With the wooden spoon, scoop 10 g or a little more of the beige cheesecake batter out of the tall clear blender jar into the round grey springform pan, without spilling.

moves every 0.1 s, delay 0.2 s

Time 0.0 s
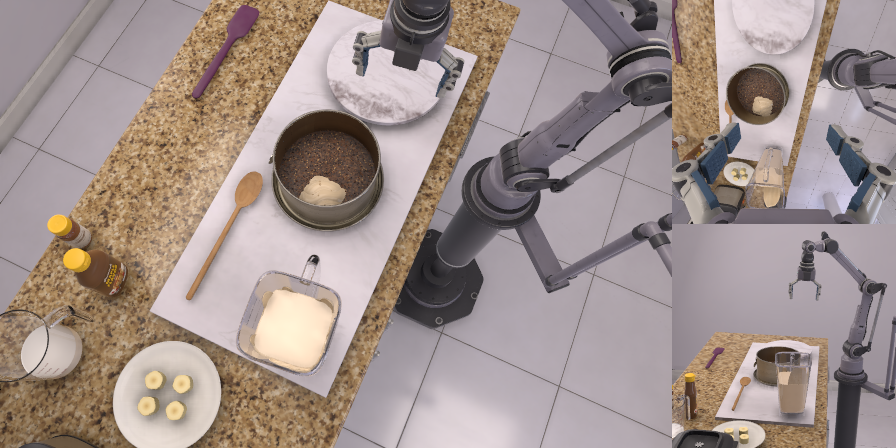C572 R523660357497600505596504472106

hold
R497502499499503500500
R493506496498508501500
R485513492496517502500
R476520487494527502500
R468525483492535502500
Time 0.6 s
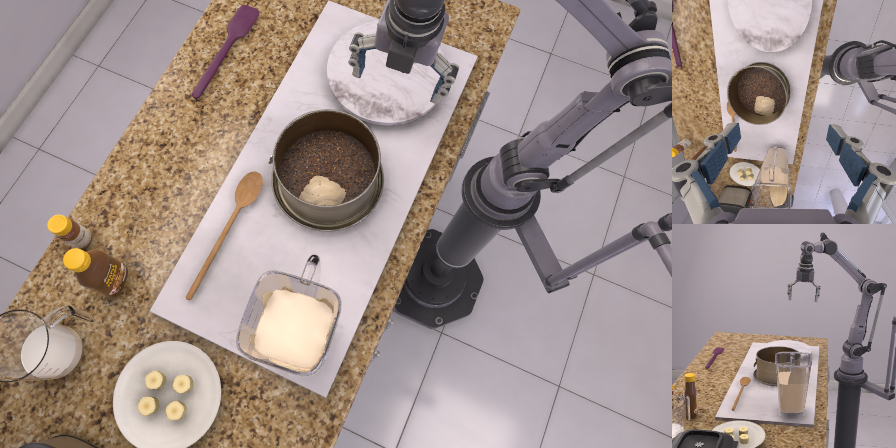C572 R521662355497600503593504464106

R465527481491539502494
R464528481490541501500
R464529481489541499488
R463529481488541498500
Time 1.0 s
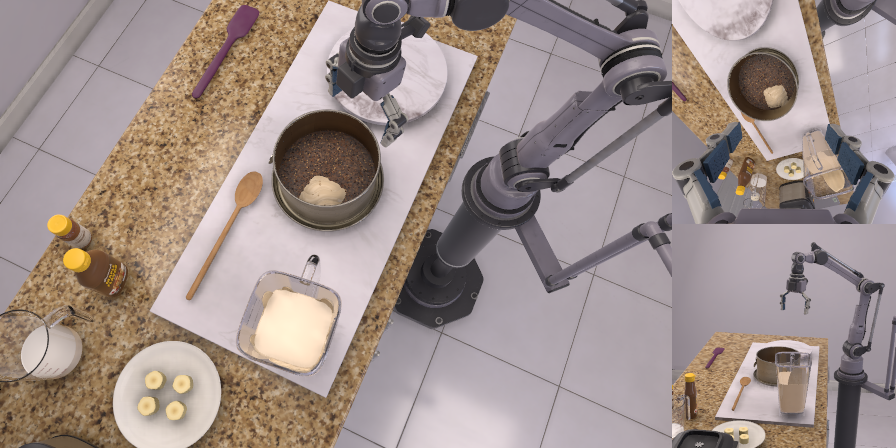C572 R507673348493600494561499421100

R464528481488541498491
R464528481488541496500
R464528481487540495492
R464528482487540494500
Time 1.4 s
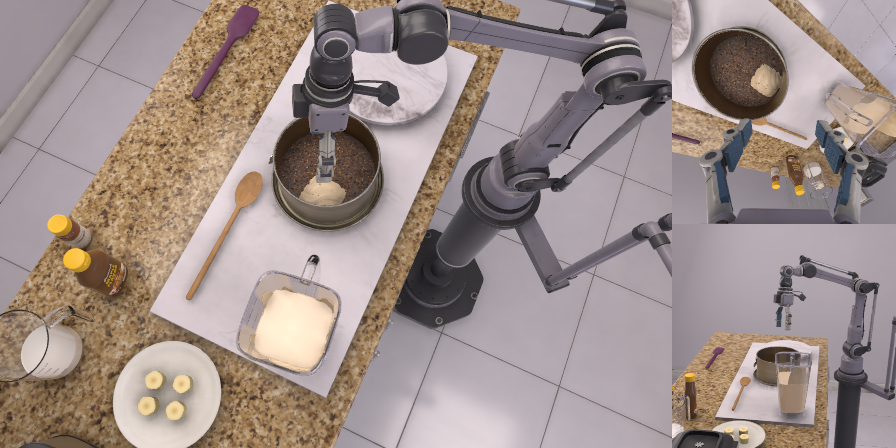C572 R492685339490598482504482402083

R465528482486540492492
R464528481486540491500
R464528481486539490492
R465528481487538489500
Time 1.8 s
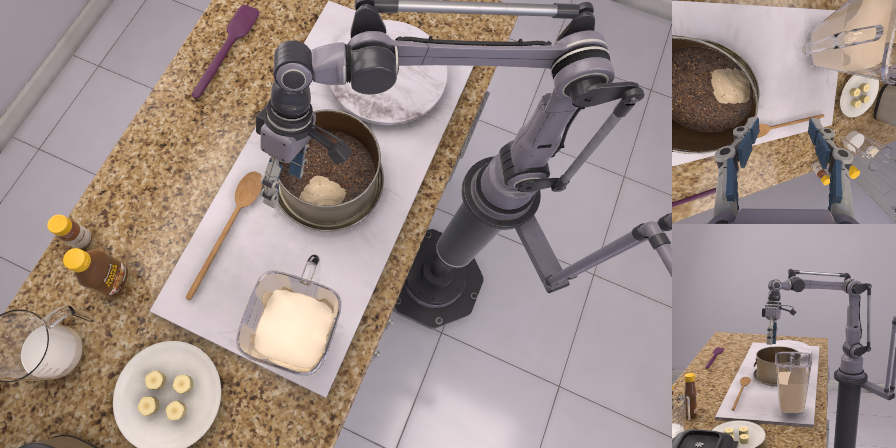C572 R476698331486594470446467423067

R464528482488538488492
R463529482490537486500
R463529481491537485492
R463529481492537485500
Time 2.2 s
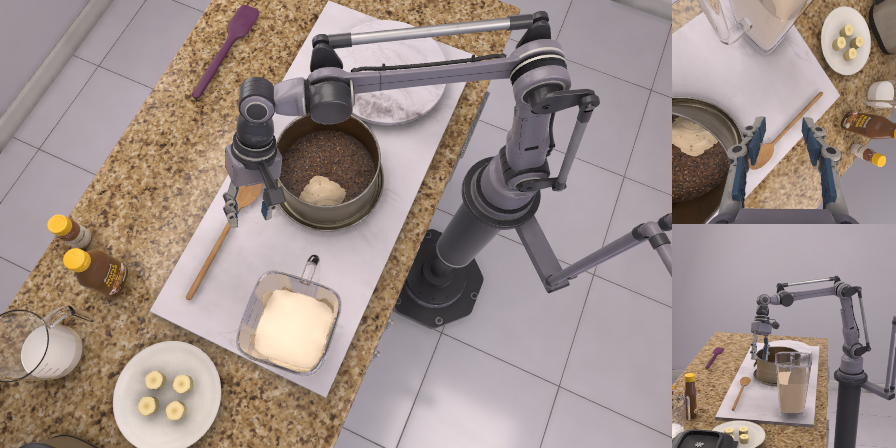C572 R462709323483591462412469465049

R462530481493537485500
R464529482494531488497
R467527483496521492500
R474521487498512495500
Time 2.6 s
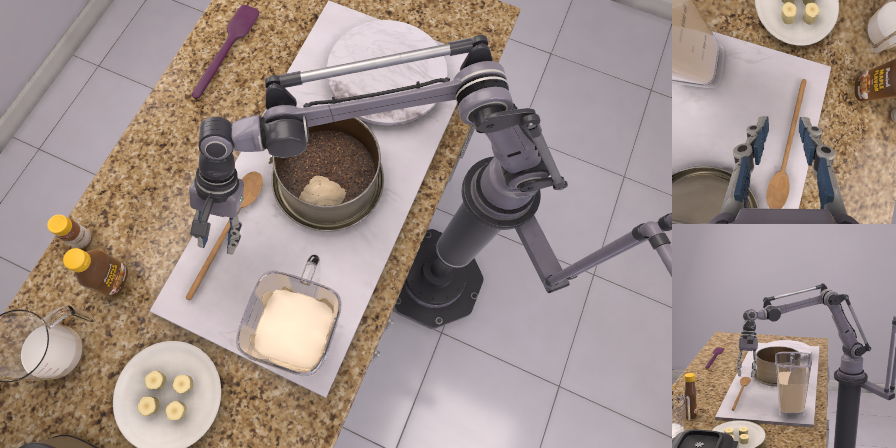C572 R444723313483591461404494526039

R482514492
R491507496
R497502498
hold
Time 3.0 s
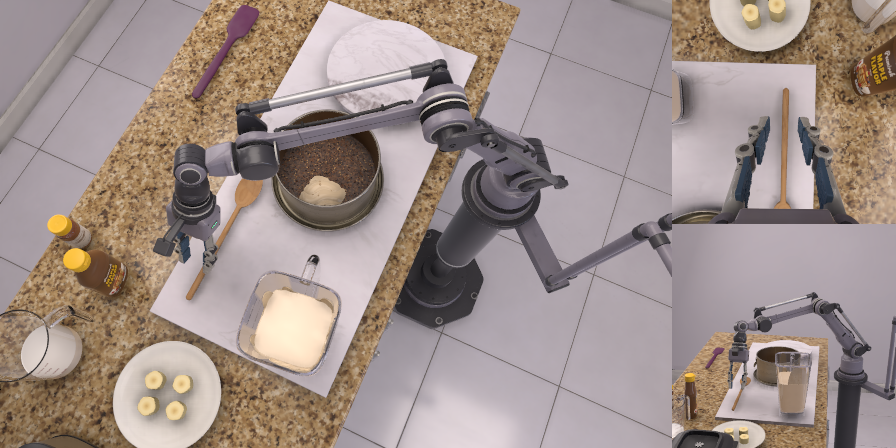C572 R434731308483591461409501541038

hold
R500500500
R500503499
R499508497500500500497
R498515494
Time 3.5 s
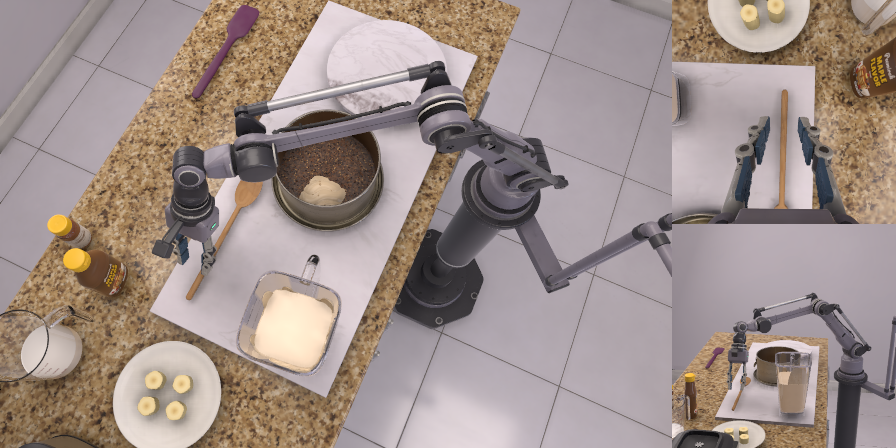C572 R434732308483591461409500541038

R497521492500500500497
R498521494
R499519497
R500517499
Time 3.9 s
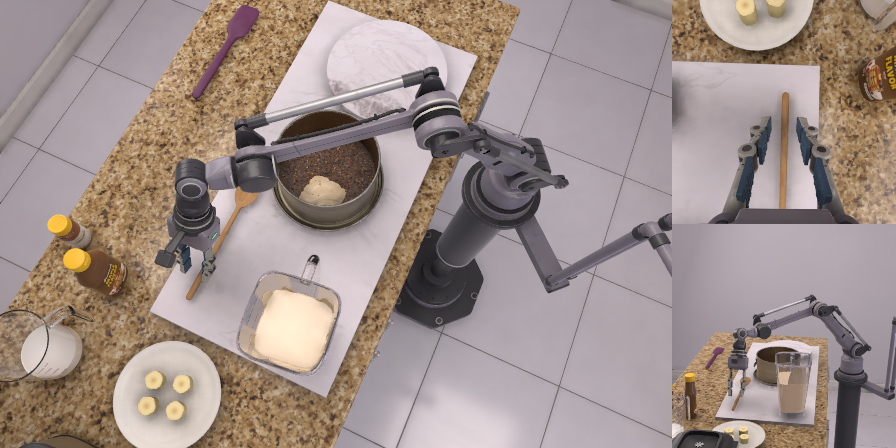C572 R433739305483591461409500541034

R500515499
R500511500
R500507500500501500497
R500504500
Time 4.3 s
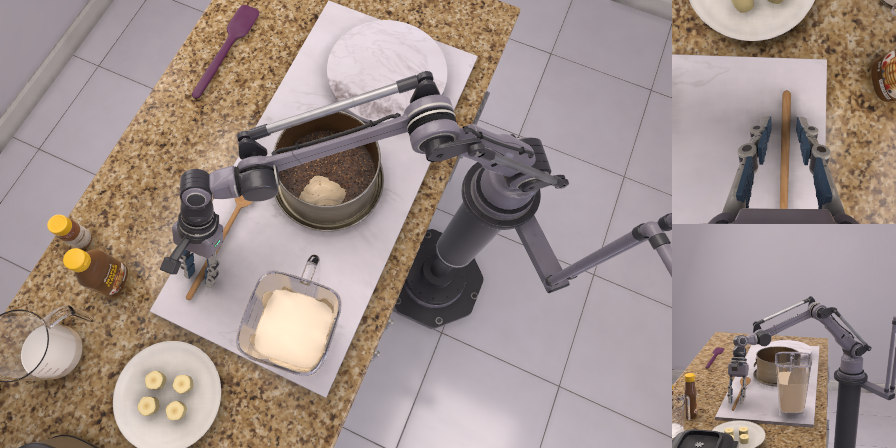C572 R433746305483591461409500541034

hold
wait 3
R500502500500500500490
R500501500500500500490
R500501500501500500490
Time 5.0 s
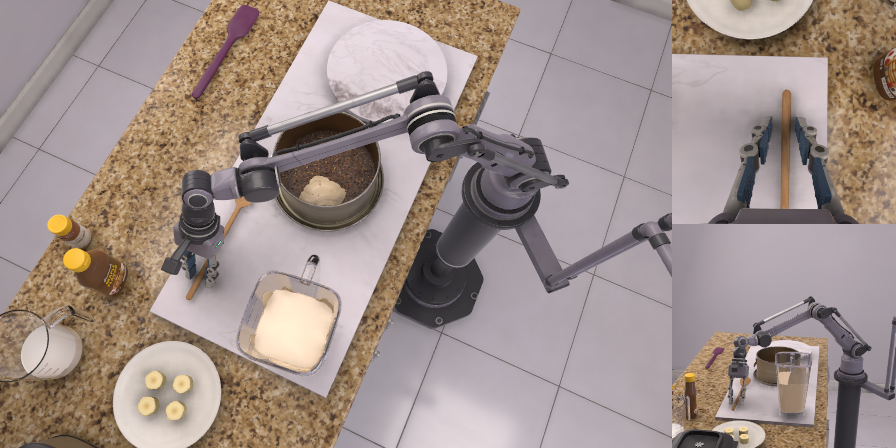C572 R433746305483590461409500541031

R499501500501500500479
hold
hold
R500501500
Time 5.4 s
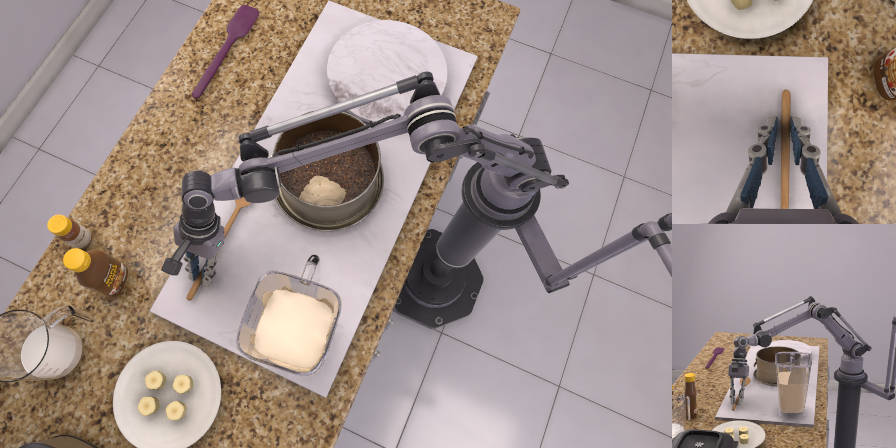C572 R433746305483591462409500541012

R500500500
R500496500
R500490499499500500500
R503477495498498501500
